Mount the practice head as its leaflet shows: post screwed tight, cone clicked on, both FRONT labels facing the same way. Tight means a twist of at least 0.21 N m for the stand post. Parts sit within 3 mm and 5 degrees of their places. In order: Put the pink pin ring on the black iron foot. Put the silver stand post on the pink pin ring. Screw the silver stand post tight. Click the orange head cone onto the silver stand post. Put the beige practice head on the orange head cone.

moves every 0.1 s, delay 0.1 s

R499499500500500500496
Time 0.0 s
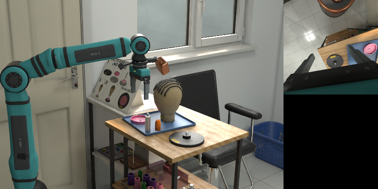C517 R498638686500600500451500587110

R498499505
R497500512501499499487
R494506527504497498500
R492517544506494496484
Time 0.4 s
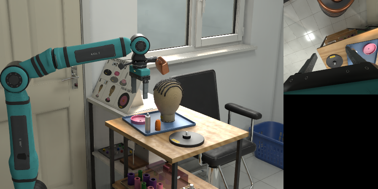C517 R498638689501600501450499587093

R490527558508492494500
R488534567510491493482
R487536571511490492500
R487537572512489491482
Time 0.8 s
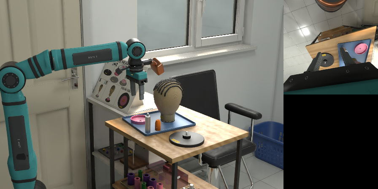C517 R495648708507599510442495581059

R488538573512489490500
R487538573513488489482
R487538573513488489500
R487538572513487488500
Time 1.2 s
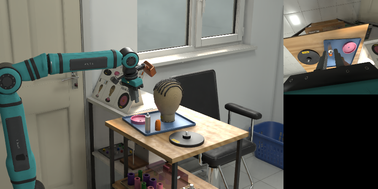C517 R492660731515596524431493572022

R488538572512487488500
R488537572512487487500
R488537572511487487500
R488537572511488487500
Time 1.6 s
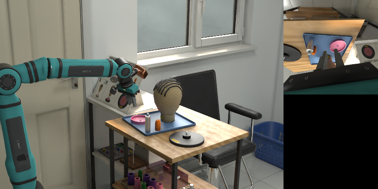C517 R488673754523590538421495561022

R488536568510490489500
R490533561509491490500
R492527548507494493500
R495521534504496495500
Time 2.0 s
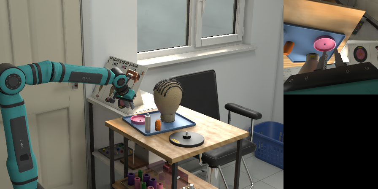C517 R485684775529583548415499552022

R498514520503498497500
R499509510
R500505504
R500502501
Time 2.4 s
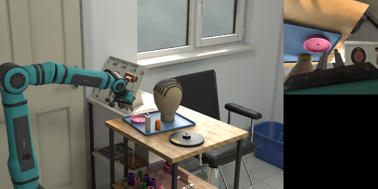C517 R485688780530581551414500551022

R500501501
R500500500
hold
hold
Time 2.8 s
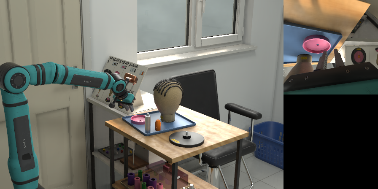C517 R485688780530581551414500551022

hold
hold
R499498499
hold
R499497499
R499498499
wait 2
R501506502
